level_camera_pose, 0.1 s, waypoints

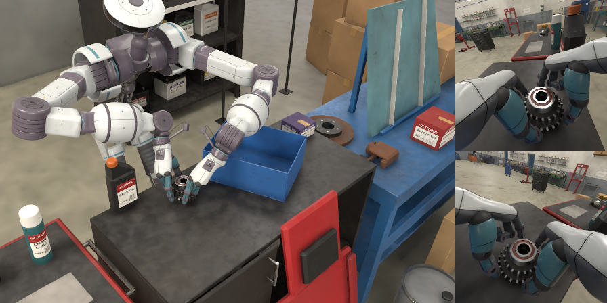R -155 1179 1347, 34 94 -7, -24 1 -97, 60, tips 13 4 152, 19 114 154, 9 56 78. L -98 1177 1330, -34 93 14, 38 0 92, 62, tips 18 -3 153, 19 -114 154, 9 -56 78. Camera 1217, 2 60 80, 100 -3 0
R461795587534594493476501403060t500500500i500500500m500500500 L476794582466593514538500592062t500500500i500500500m500500500

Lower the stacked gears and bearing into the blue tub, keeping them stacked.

R462792587535593492476501403045t512527500i504474500 L474791583466593514539500592046t512474500i502524501m500501501
